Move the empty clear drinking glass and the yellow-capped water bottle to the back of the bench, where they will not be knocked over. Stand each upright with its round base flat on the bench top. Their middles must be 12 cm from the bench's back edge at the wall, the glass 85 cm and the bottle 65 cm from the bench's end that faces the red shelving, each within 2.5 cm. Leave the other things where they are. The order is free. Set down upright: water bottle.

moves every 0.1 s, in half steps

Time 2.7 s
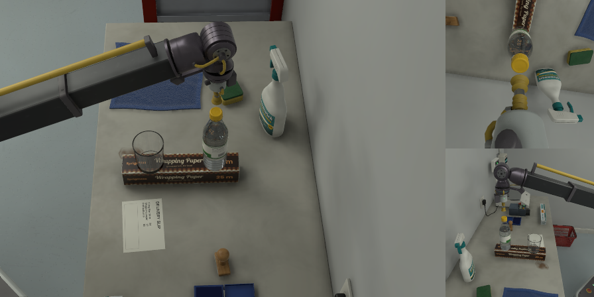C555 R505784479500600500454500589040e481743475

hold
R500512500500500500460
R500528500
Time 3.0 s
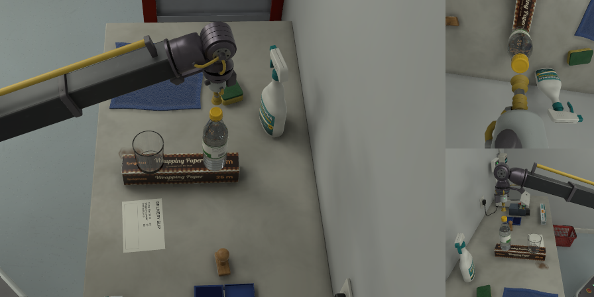C555 R505785479500600500454500589040e481744475

R500542500
R500546500
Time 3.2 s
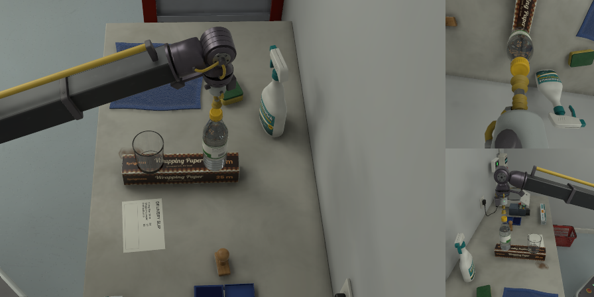C555 R505789480500600500454500589000e481748475

R500536500
R500524500
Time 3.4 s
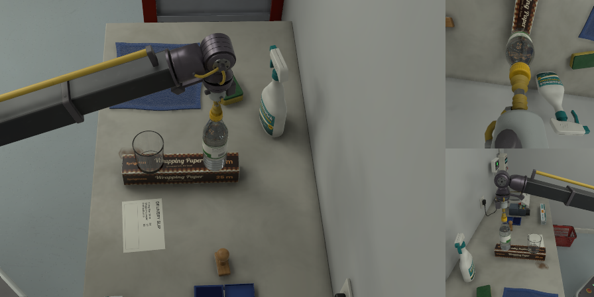C555 R505793480500600500454500589000e481751475

R500512500
hold
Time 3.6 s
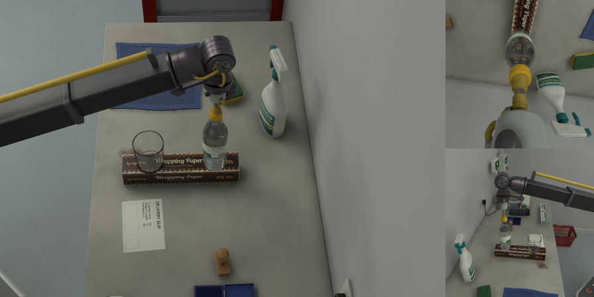C555 R505794480501600500454500589000e481752475

R500504500
hold
